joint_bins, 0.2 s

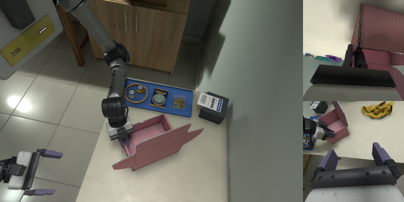R joints -2 91 -38 142 -14 -29 -93, 369 -307 227, 77 39 -50, 45 -89 0, 94. L joints 33 6 -59 96 21 -78 22, 479 -87 84, 38 -33 -86, 66 75 0, 9. Torso joints 417. Base. Camera 650 -309 856, -17 50 -85, 90 42 7

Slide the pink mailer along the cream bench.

128 128 128 128 128 128 128 255 127 110 131 113 101 118 160 18 128 128 128 128
